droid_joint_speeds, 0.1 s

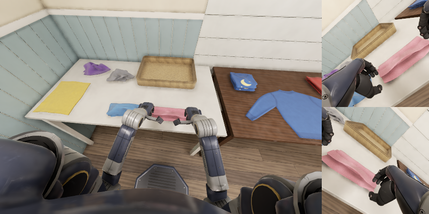R joints 14 -3 -33 119 -11 -72 14, 433 -100 97, 14 4 -99, 99 7 14, 30, tips 15 24 124, 21 69 125, 4 70 125, -13 70 122, -28 72 109. L joints -13 -4 -3 120 -8 -71 13, 432 117 97, 14 -5 -99, -99 5 -15, 31, tips 15 -24 125, 21 -69 125, 4 -70 125, -12 -70 122, -27 -72 109. Torso joints 612. Base. Head 8 55. Camera 104 10 662, 57 8 -82, 14 -99 0

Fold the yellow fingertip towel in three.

[0.03, 0.23, 0.02, -0.13, 0.19, -0.20, 0.01, 0.65, 0.000, -0.040, 0.000, 0.000, 0.033, -0.002, 0.001, 0.041, -0.008, -0.004, 0.038, 0.005, 0.000, 0.039, 0.000, -0.02, 0.23, -0.02, -0.13, 0.00, -0.25, 0.01, 0.65, 0.000, 0.035, 0.000, 0.000, -0.033, -0.003, 0.000, -0.034, 0.000, 0.000, -0.037, 0.000, 0.003, -0.040, -0.002, 0.000, 0.000, 0.000, 0.00, 0.00, 0.00]
